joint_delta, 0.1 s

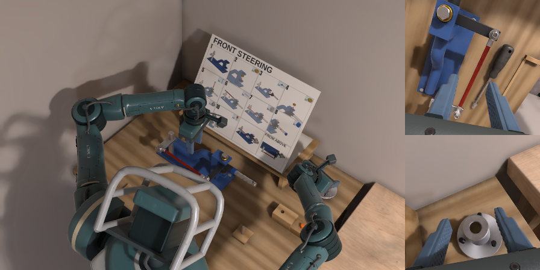R joints 96 5 -124 56 -121 50 88, 728 -93 86, 75 -16 -65, -22 -98 0, 58. L joints 109 51 -98 97 -77 96 -35, 472 261 203, 0 0 -100, -98 -17 0, 38. Torso joints 377. Base. Camera -382 -438 1533, 51 40 -76, 64 -77 2

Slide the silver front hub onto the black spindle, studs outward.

R495499499497497498502500 L500499499500499500501500 B500500500
